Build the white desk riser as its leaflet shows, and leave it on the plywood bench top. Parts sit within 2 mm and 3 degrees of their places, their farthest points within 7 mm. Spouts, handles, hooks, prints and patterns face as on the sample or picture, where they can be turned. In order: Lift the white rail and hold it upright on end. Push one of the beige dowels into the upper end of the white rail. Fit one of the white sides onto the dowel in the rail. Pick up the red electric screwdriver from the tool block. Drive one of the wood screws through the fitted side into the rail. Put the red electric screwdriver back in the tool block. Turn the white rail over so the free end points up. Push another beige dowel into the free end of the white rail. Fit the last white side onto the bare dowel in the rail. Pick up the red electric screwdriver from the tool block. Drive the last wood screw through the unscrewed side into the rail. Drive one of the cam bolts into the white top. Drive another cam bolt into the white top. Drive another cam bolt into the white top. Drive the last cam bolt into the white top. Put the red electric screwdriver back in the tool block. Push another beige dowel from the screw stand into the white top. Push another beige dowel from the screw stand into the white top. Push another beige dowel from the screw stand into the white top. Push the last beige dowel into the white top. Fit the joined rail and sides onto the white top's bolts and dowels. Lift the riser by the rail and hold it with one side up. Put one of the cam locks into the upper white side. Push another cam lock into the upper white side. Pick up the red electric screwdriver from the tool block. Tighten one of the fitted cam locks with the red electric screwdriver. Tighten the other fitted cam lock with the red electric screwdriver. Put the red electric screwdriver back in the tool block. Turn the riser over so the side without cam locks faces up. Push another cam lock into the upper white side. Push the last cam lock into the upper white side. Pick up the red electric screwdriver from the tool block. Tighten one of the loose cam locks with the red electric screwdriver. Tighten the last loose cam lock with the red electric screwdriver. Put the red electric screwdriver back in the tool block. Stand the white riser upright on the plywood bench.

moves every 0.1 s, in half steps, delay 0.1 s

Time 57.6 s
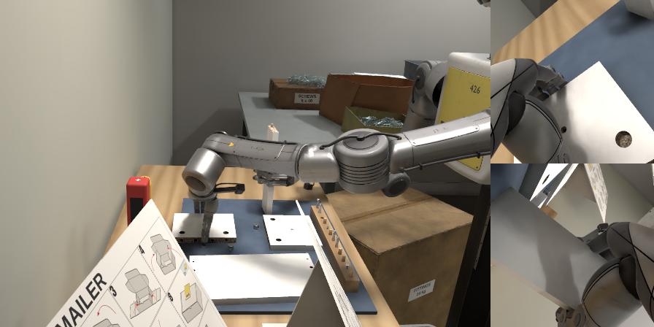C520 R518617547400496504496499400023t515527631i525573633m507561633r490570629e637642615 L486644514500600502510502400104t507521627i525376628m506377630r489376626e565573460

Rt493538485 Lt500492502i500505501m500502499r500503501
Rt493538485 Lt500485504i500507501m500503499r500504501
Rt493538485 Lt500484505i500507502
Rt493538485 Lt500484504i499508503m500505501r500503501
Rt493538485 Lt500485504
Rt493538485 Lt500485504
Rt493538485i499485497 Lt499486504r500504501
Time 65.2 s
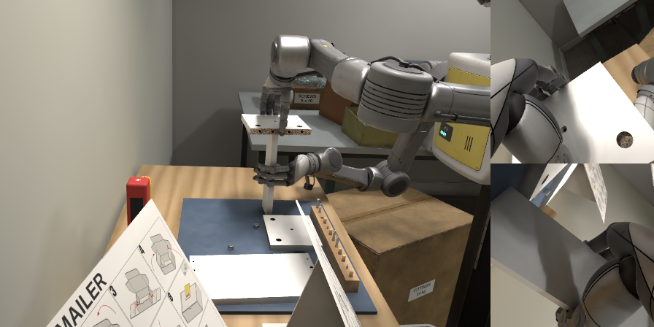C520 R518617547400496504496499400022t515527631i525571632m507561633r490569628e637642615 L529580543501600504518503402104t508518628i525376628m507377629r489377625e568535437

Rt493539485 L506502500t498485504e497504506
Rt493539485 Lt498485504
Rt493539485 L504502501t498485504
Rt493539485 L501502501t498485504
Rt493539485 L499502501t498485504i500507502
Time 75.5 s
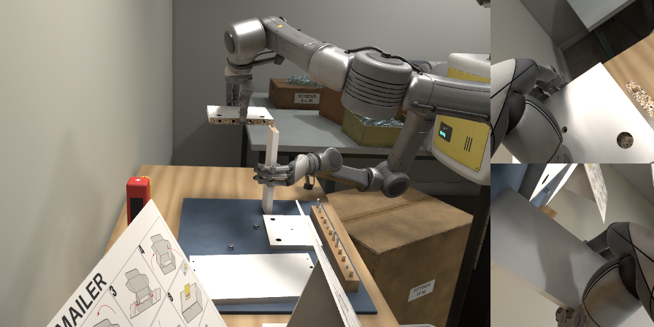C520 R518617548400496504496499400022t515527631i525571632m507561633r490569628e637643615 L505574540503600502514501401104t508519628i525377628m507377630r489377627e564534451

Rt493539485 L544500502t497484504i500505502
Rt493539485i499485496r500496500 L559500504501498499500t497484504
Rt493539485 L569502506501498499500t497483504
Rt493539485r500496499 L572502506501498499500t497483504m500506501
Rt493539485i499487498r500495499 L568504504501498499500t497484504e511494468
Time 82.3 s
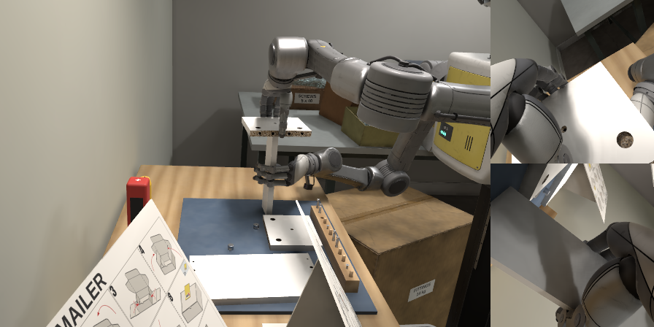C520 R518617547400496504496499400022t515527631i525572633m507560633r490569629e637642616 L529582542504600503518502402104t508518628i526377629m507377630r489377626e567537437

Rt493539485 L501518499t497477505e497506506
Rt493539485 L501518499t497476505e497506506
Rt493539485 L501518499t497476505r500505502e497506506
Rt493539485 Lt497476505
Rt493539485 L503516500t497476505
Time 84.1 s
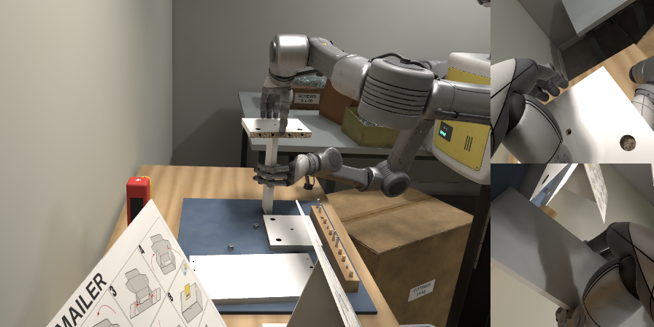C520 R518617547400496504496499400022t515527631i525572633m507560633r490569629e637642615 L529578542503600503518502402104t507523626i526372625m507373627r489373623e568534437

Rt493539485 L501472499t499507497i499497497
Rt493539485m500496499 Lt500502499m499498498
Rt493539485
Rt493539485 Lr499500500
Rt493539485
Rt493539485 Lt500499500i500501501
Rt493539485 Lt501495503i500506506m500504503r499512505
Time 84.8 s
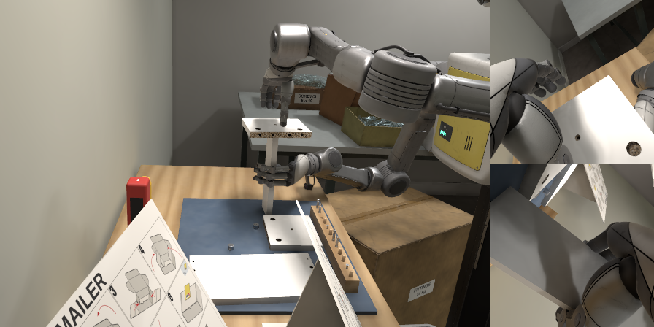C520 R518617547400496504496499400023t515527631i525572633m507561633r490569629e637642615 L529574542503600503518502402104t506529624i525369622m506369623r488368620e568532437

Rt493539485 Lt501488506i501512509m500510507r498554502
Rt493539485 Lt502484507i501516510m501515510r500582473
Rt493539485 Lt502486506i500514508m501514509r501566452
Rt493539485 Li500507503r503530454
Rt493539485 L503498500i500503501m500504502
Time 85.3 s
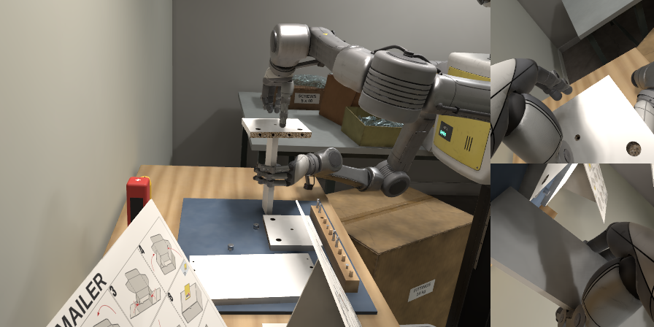C520 R518617547400496504496499400023t515527631i525572633m507561633r490569629e637642615 L529574542503600503518502402104t509512632i525386634m507385634r488454586e568532437

Rt493539485 Lr501501491
Rt493539485 Lt500497501m500501500
Rt493539485 L495496491501496501500t501494501i500500499m500504500
Rt493539485 L485492481501490501500t501491500i500504499m500508500
Rt493539485 L470484463500482500500t502490500i500506499m500510500
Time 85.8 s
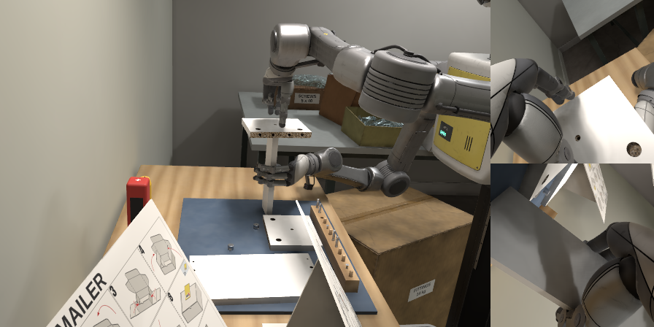C520 R518617548400496504496499400023t515527631i525572633m507561633r490569629e637642615 L529574542503600503519502402100t509507634i525392636m507389635r489456571e568532437

Rt493539485 L452474444500472500500t502491500i501506499m500510500e515482472
Rt493539485 L440468432501466499500t502491500i501506499m500510500e518476469
Rt493539485 L434468425501464499500t501496500i500508500m500511500
Rt493539485 L432472424500462500500t501496500i500504500m500505500
Rt493539485 L431480422500462500500t501497500i500505500m500504500
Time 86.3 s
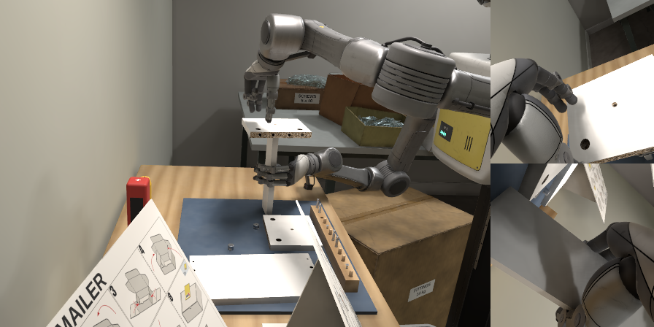C520 R518617547400496504496499400023t515527631i525572633m507561633r490569629e637642615 L516568528503600505542503409072t512493634i526403635m507405635r489456571e572528430

Rt493539485 L429488424500462500500t500497500i500502500m500501500
Rt493539485 L428496422500462500500t500501500i499500500
Rt493539485 L427498421500462500500t500499500i500502500e506496492
Rt493539485 L429498421500462500500t500492500i500505500m500504500r500500499e503492497
Rt493539485 L428496422500462500500t500501500i501500500m500501500r500501500
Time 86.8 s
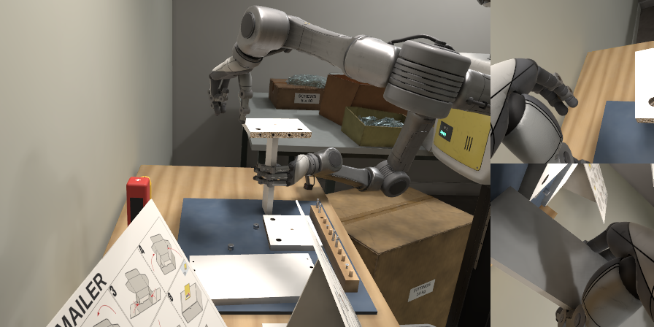C520 R518617547400496504496499400023t515527631i525572633m507561633r490569629e637643615 L494565506503600506573502431066t512490634i525408635m507408635r489456571e575526425

Rt493539485 L428498422500462500500t500501500i501500500
Rt493539485 L428502422500462500500i500499500
Rt493539485 L429506424500462500500m500499500
Rt493539485 L433518428500462500500r500499500
Rt493539485 L436534431499462501500
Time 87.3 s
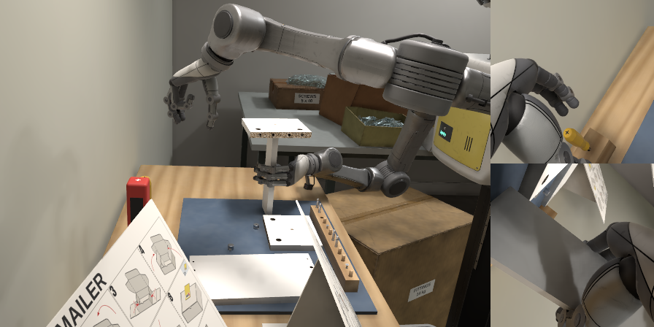C520 R518617547400496504496499400023t515527631i525572633m507561633r490569629e637643615 L475566486502600508592501460064t512489634i526409635m507409635r489457571e573527427

Rt493539485 L439550434499462501500e481524527
Rt493539485 L442560439500462500500
Rt493539485 L445562442500462500500
Rt493539485 L447562445499464501500
Rt493539485 L458548457499472501500
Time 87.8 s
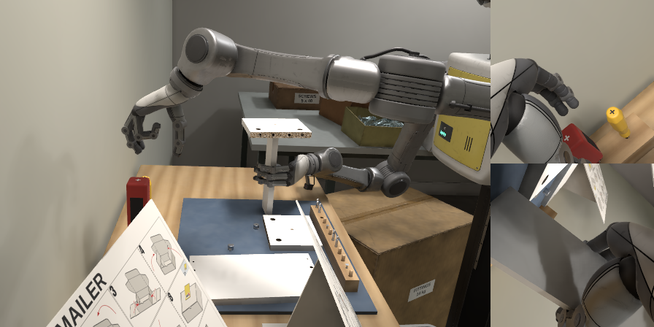C520 R518617547400496504496499400023t515527631i525572633m507561633r490569629e637643615 L461578471501600509599500489064t512489634i526409635m507409635r489456571e570533433

Rt493539485 L472534471499482501500
Rt493539485 L488518487499490501500
Rt493539485
Rt493539485
Rt493539485
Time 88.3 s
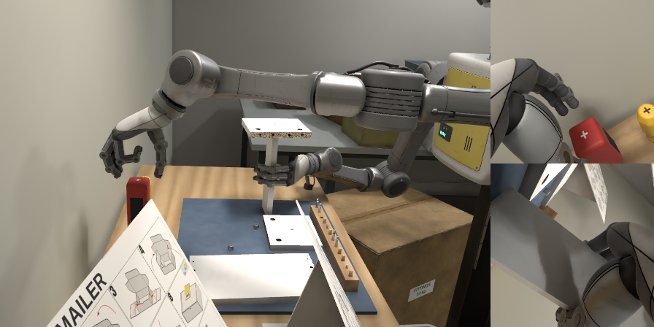C520 R518617547400496504496499400023t515527631i525572633m507561633r490569629e637643615 L454586464499600508600500505064t512489634i526409635m507409635r489456571e567538439

Rt493539485 L503498500
Rt493539485
Rt493539485 L503502500
Rt493539485 L503510503
Rt493539485 L503526503499498501500
Rt493539485 L501546501
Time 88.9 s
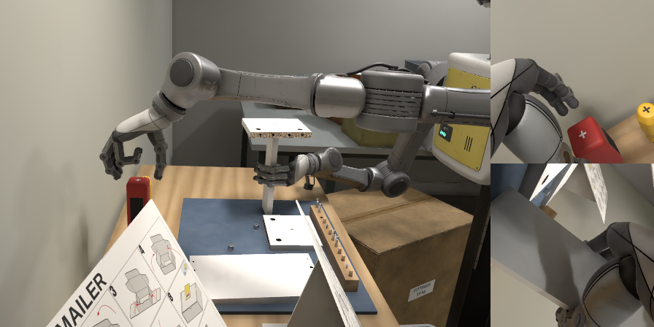C520 R518617547400496504496499400023t515527631i525572633m507561633r490569629e637643615 L454588464499600508600501505064t512489634i526409635m507409635r489456571e566539439

Rt493539485 L501564501
Rt493539485 L501572501e494536511
Rt493539485 L503570500
Rt493539485 L504564499
Rt493539485 L504554499
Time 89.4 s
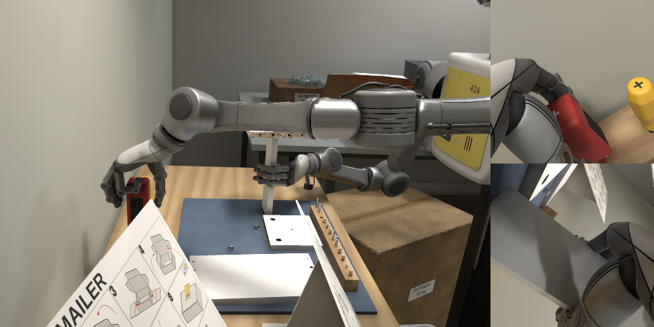C520 R518617547400496504496499400023t515527631i525572633m507561633r490569629e637642615 L453605464499600508600501506064t512489634i526409635m507409635r489456571e566546440

Rt493539485 L503534500
Rt493539485 L503516500
Rt493539485
Rt493539485
Rt493539485 Lm500501500
Rt493539485 Lt501496500i500504500m500504500
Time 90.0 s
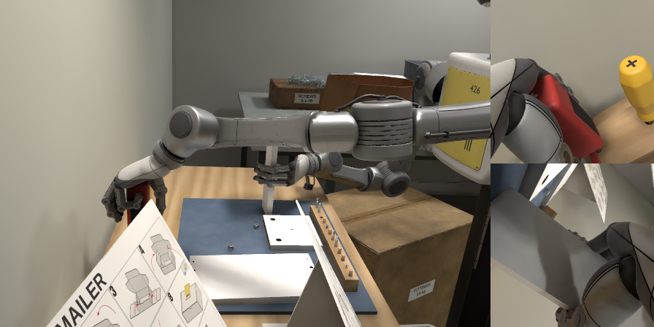C520 R518617547400496504496499400023t515527631i525572633m507561633r490569629e637642615 L453611464499600508600501506064t512489634i526409635m507409635r489456571e566552440

Rt493539485 Lt501495500i500505500m500505500
Rt493539485 L504500501i500505500m500505500
Rt493539485 Lt501496500i500505500m500505500
Rt493539485 Lt501496500i500505500m500505500
Rt493539485 Lt501496500i500505500m500505500
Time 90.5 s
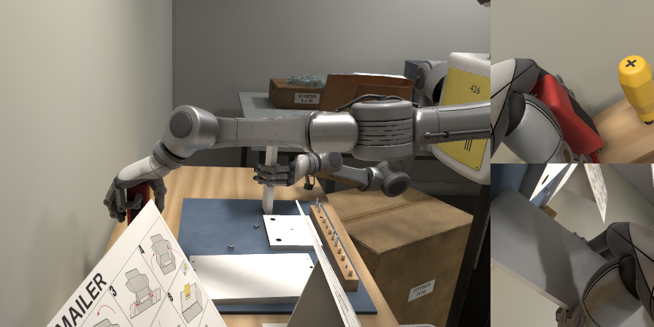C520 R518617547400496504496499400023t515527631i525572633m507561633r490569629e637642615 L453611464499600508600501506050t513483634i526417636m507417635r489456571e566552440

Rt493539485 Lt501496500i500505500m500505500
Rt493539485 Lt500501500i500505500m500505500
Rt493539485 Li500505500m500505500
Rt493539485 Li500506500m500501500
Rt493539485 Lt501485498i499506499m500506498r500500499
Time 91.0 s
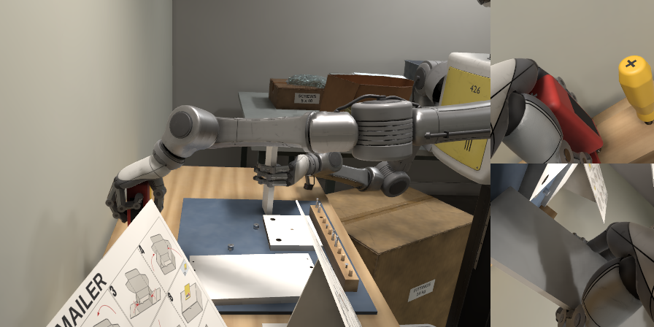C520 R518617547400496504496499400023t515527631i525572633m507561633r490569629e637642615 L453611464498600508600501506044t513482634i526423636m507422636r489456571e566552440

Rt493539485 Lt503466491i498514496m499514495r500500497
Rt493539485 Lt505453482i497523492m499523490r500500497
Rt493539485 Lt505455482i497525492m499524490r500500497
Rt493539485 Lt505454480i497527491m499526489r500500497
Rt493539485 Lt505454480r500500497
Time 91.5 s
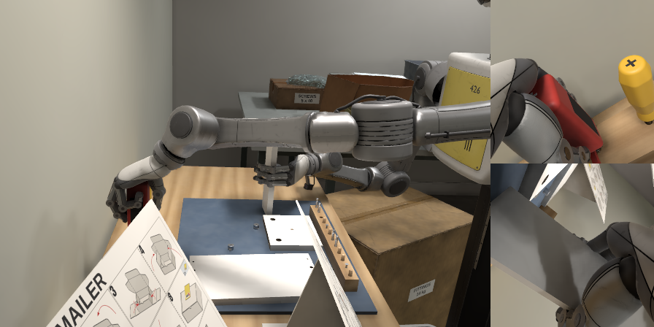C520 R518617547400496504496499400023t515527631i525572633m507561633r490569629e637642615 L453611464498600508600501506035t514475634i525424635m507424635r489456568e566552440

Rt493539485 Lt505454480r500500497
Rt493539485 Lt505454480r500499497
Rt493539485 Lt505454480r500499497
Rt493539485 Lt505454480r500499497
Rt493539485 L504494499t505454480
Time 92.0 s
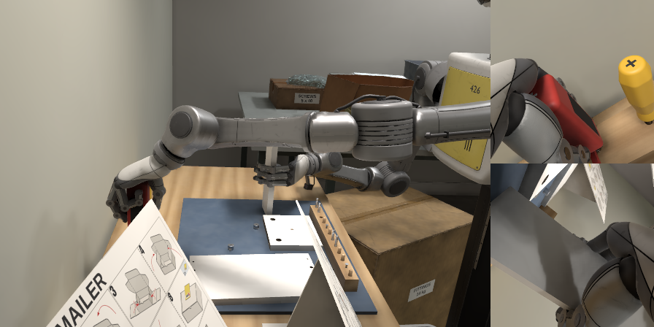C520 R518617547400496504496499400023t515527631i525572633m507561633r490569629e637642615 L453611464498600508600501506035t514475634i525424635m507424635r489455563e566552440

Rt493539485 L504486499t505454480r500499498
Rt493539485 L503468500t505454480
Rt493539485 L503448500t504454480r500499499
Rt493539485 L504436501t504454480
Rt493539485 L504430501t504454480i498526491
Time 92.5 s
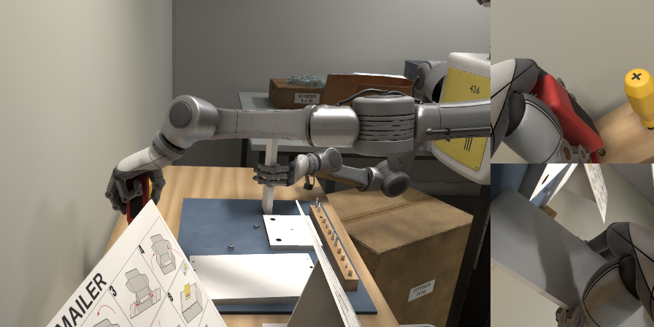C520 R518617547400496504496499400023t515527631i525572633m507561633r490569629e637642615 L453603464498600508600501506035t514475634i525424635m507424635r489454560e566547439

Rt493539485 L508430503500502500500t504454480
Rt493539485 L515432505500506500500t504454480e506462492
Rt493539485 L532446511500516500500t504454480e515466469
Rt493539485 L552466519500526500500t504454480e519476451
Rt493539485 L566484525500532500500t504454480e528486440
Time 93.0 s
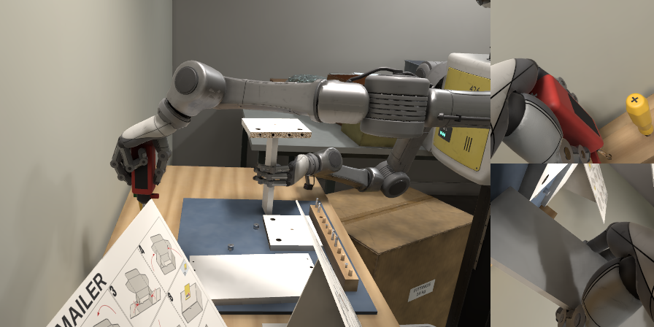C520 R518617547400496504496499400023t515527631i526572633m507561633r490569629e637643615 L457590466499600507600501498035t514476634i526424635m508424635r489454560e568540435

Rt493539485 L573496530501536499500t504454480
Rt493539485 L576500530501538499500t504454480
Rt493539485 L574500531501540499500t504454480
Rt493539485 L576500533500540497500t504454480
Rt493539485 L576500533500540497500t504454480
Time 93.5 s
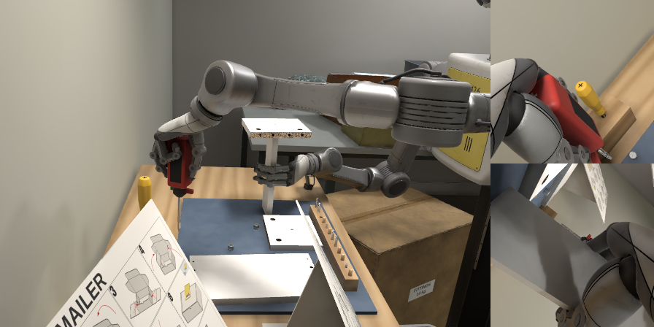C520 R518617547400496504496499400023t515527631i526572633m507561633r490569629e637643615 L477590474501600507593501463035t514476634i527424635m508424635r489454560e577538417

Rt493539485 L576498533501540499500t504454480e519502471
Rt493539485 L574500531501540499500t504454480e517500475
Rt493539485 L576500533501540499500t504454480e519498476
Rt493539485 L576502533500540497500t504454480
Rt493539485 L576500533500540497500t504454480
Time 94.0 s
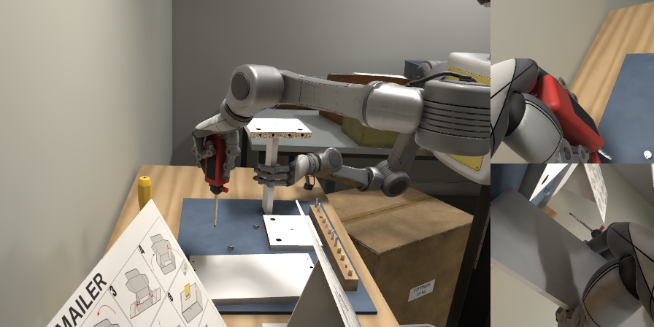C520 R518617547400496504496499400023t515527631i526572633m507561633r490569629e637642615 L496590482504600506574501433035t514476634i527424635m508424635r489454560e583537409

Rt493539485 L574500534500540497500t504454480
Rt493539485 L576498533501540499500t504454480
Rt493539485 L576500533501540499500t504454480
Rt493539485 L576500533500540497500t504454480e506502494
Rt493539485 L574500534500538497500t504454480
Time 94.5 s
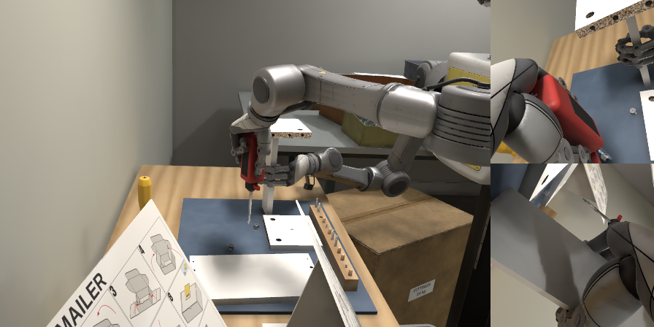C520 R518617547400496504496499400023t515527631i526572633m507561633r490569629e637642615 L516591490506600504546500411035t514476634i527424635m508424635r489454560e586538405

Rt493539485 L574500534500540497500t504454480
Rt493539485 L574500534501540499500t504454480
Rt493539485 L576500533501540499500t504454480
Rt493539485 L576500533500538497500t504454480
Rt493539485 L574498534499540499500t504454480e493506507
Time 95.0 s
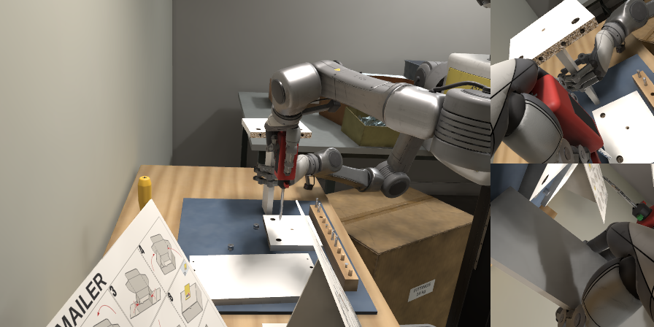C520 R518617547400496504496499400023t515527631i526572633m507561633r490569629e637643615 L535591498507600501513500401035t514476634i527424635m508424635r489454560e587540405

Rt493539485 L574500534499540499500t504454480e490504510
Rt493539485e496496504 L576500535501540499500t504454480e487504512
Rt493539485 L577500534501540499500t504454480
Rt493539485 L576502533500538497500t504454480
Rt493539485 L572500531500538497500t504454480
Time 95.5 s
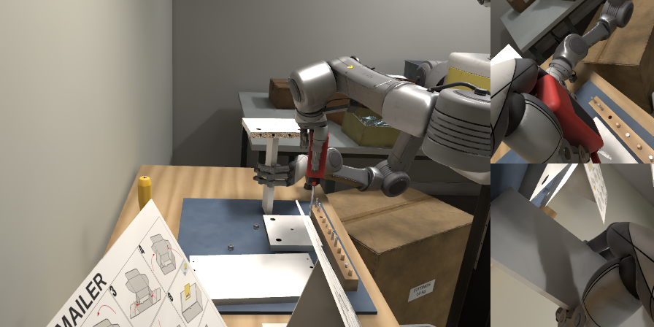C520 R518617547400496504496499400023t515527631i526572633m507561633r490569629e637642615 L552592505507600498481500402035t514476634i527424635m508424635r489454560e585541407

Rt493539485 L560508528500532497500t504454480
Rt493539485 L545516521500524500500t504454480
Rt493539485 L525520512500512500500t504454480
Rt493539485 L513516504t504454480
Rt493539485 L504508501t504454480
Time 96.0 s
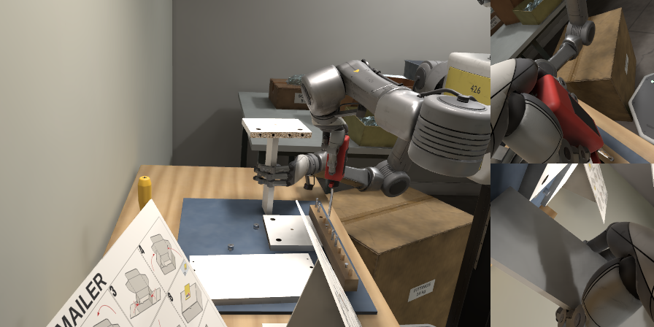C520 R518617547400496504496499400023t515527631i526572633m507561633r490569629e637642615 L563596510507600496461499408035t514476634i527424635m508424635r489454560e582545411

Rt493539485 L501502501501500499500t504454480
Rt493539485 Lt504454480
Rt493539485 Lt504454480
Rt493539485 Lt504454480
Rt493539485 Lt504454480
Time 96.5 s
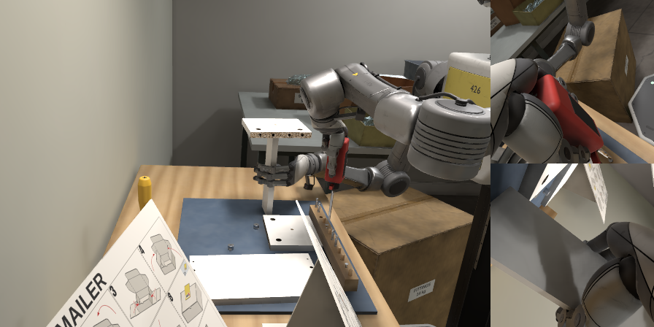C520 R518617547400496504496499400023t515527631i526572633m507561633r490569629e637642615 L563597510508600497461500408035t514476634i527424635m508424635r489454560e582545411

Rt493539485 Lt504454480
Rt493539485 Lt504454480
Rt493539485 L501496501t504454480
Rt493539485 Lt504454480
Rt493539485 Lt504454480
Rt493539485 Lt504454480
Rt493539485 L501498501t504454480
Rt493539485 L501502504499500501500t504454480e494496506
Rt493539485e497498503 L501506504t504454480e496498507
Rt493539485 L501510507t504454480e497506506
Rt493539485 L500512506t504454480e493510507
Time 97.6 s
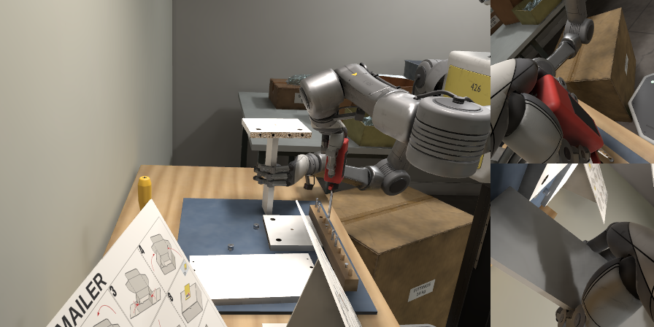C520 R518617547400496504496499400023t515527631i526572633m507561633r490569629e637642615 L563598511507600496461499408035t514476634i527424635m508424635r489454560e581546412

Rt493539485 L500508503t504454480e496506504
Rt493539485 L501508501t504454480e496504501
Rt493539485 L503508500t504454480
Rt493539485 L503504500t504454480
Rt493539485 L503506500t504454480
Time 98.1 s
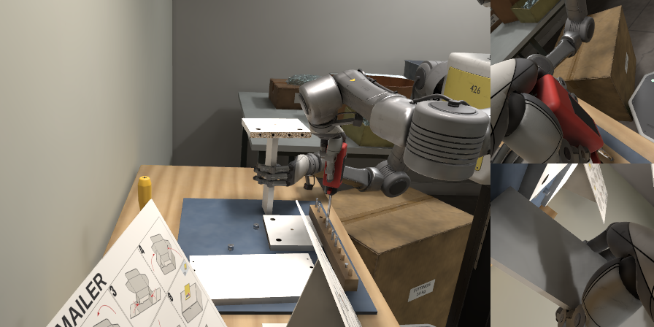C520 R518617547400496504496499400023t515527631i526572633m507561633r490569629e637642615 L563601512507600496461499408035t514475634i527424635m508424635r489454560e580546412

Rt493539485 L501508499t504454480
Rt493539485 Lt504454480
Rt493539485 Lt504454480
Rt493539485 Lt504454480
Rt493539485 Lt504454480
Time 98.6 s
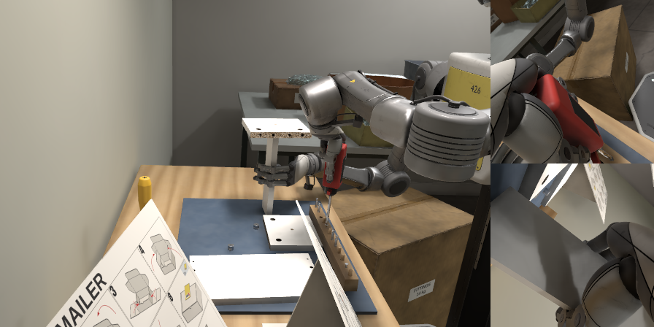C520 R518617547400496504496499400023t515527631i526572633m507561633r490569629e637642615 L563601512507600496461499408035t514475634i527424635m508424635r489454560e580547412

Rt493539485 Lt504454480
Rt493539485 Lt504454480
Rt493539485 Lt504454480
Rt493539485 Lt504454480
Rt493539485 Lt504454480
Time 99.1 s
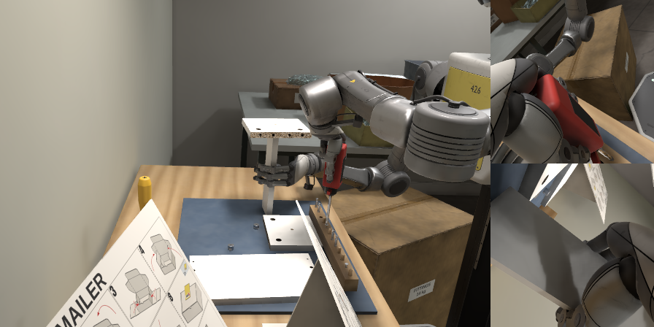C520 R518617547400496504496499400023t515527631i526572633m507561633r490569629e637642615 L563601512507600496461499408035t514475634i527424635m508424635r489454560e580547412

Rt493539485 Lt504454480
Rt493539485 Lt504454480
Rt493539485 Lt504454480
Rt493539485 Lt504454480
Rt493539485 Lt504454480
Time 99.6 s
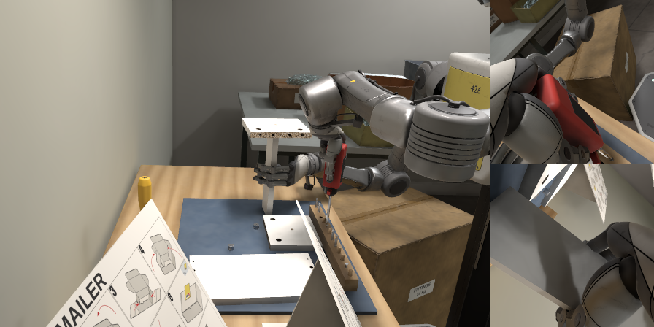C520 R518617547400496504496499400023t515527631i526572633m507561633r490569629e637642615 L563601512507600496461499408035t514475634i527424635m508424635r489454560e580547412

Rt493539485 Lt504454480
Rt493539485 Lt504454480
Rt493539485 Lt504454480
Rt493539485 L503502500t504454480
Rt493539485 L503498500t504454480
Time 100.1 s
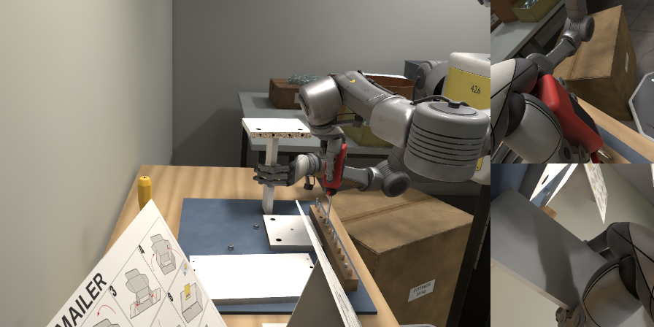C520 R518617547400496504496499400023t515527631i526572633m507561633r490569629e637642615 L563601512507600496461499408035t514475634i527424635m508424635r489454560e580547412

Rt493539485 L503494500t504454480
Rt493539485 L503488500t504454480
Rt493539485 L503480500t504454480
Rt493539485 L503476500t504454480
Rt493539485 L503472500t504454480
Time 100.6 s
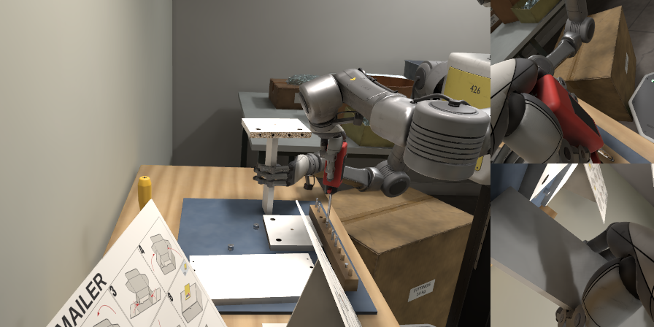C520 R518617547400496504496499400023t515527631i526572633m507561633r490569629e637642615 L563600512507600496461499408035t514475634i527424635m508424635r489454560e580546412

Rt493539485 L501466499t504454480
Rt493539485 L501456501t504454480
Rt493539485 L501446501t504454480
Rt493539485 L497432506t504454480
Rt493539485 L490422510t504454480e493458515
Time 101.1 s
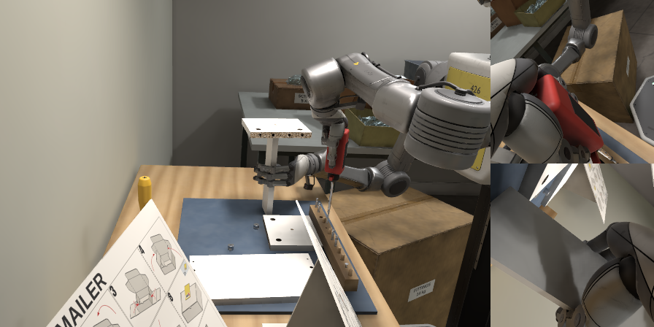C520 R518617547400496504496499400023t515527631i526572633m507561633r490569629e637642615 L563588512507600496461499408035t514475634i527424635m508424635r489454560e580539412

Rt493539485 L483410517t504454480e487452527
Rt493539485 L478404524t504454480e484448535
Rt493539485 L475398526t504454480e481448543
Rt493539485 L474398525t504454480e482450545
Rt493539485 L473398526t504454480e484452546
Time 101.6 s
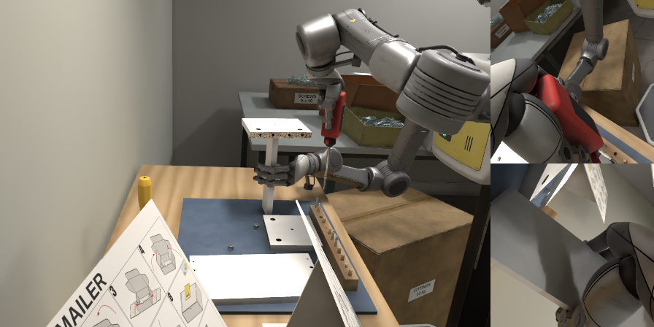C520 R518617547400496504496499400023t515527631i526572633m507561633r490569629e637642615 L557565517507600496461499408035t514475634i527424635m508424635r489454560e577526421

Rt493539485 L474398525t504454480e485452548
Rt493539485 L474398525t504454480e486450552
Rt493539485 L473400526t504454480e489450555
Rt493539485 L470408529499502501500t504454480e488454562
Rt493539485 L464418535t504454480e486458572
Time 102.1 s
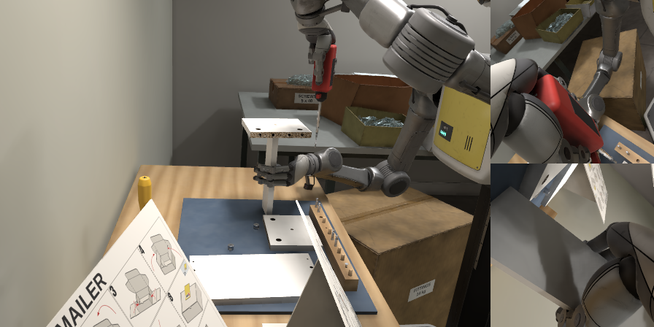C520 R518617547400496504496499400023t515527631i526572633m507561633r490569629e637642615 L550539524507600496461500408035t514475634i527424635m508424635r489454560e574513434

Rt493539485 L450444546t504454480e481472582
Rt493539485 L438468557t504454480e478486593
Rt493539485 L430488562t504454480e477494603
Rt493539485 L431500561t504454480e481498604
Rt493539485 L444512548t504454480e487504587
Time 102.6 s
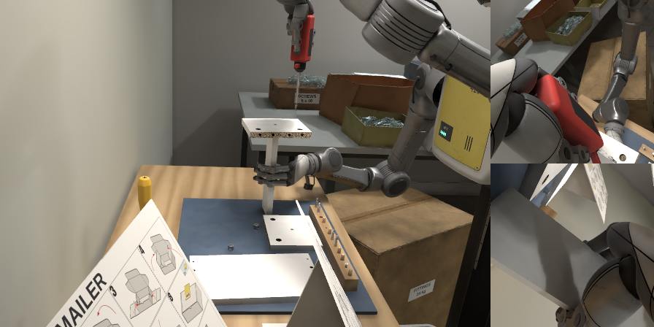C520 R518617547400496504496499400023t515527631i526572633m507561633r490569629e637642615 L534529538508600496460499408035t514475634i527424635m508424635r489454560e569508459

Rt493539485 L463520533t504454480
Rt493539485 L483520514t504454480
Rt493539485 L496514501t504454480
Rt493539485 L501508496t504454480
Rt493539485 Lt504454480
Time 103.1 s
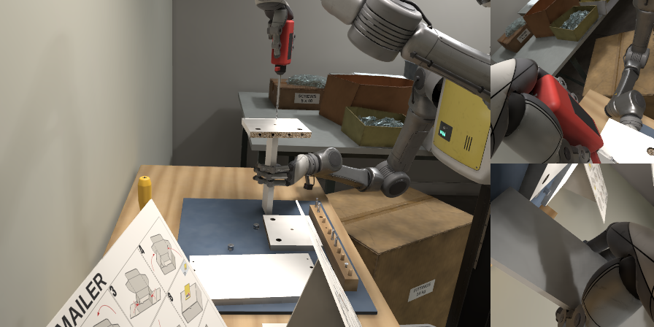C520 R518617547400496504496499400023t515527631i526572633m507561633r490569629e637642615 L527533544507600495460499408035t514475634i527424635m508424635r489454560e567511466

Rt493539485 Lt504454480
Rt493539485 Lt504454480
Rt493539485 Lt504454480
Rt493539485 Lt504454480
Rt493539485 L504496496t504454480
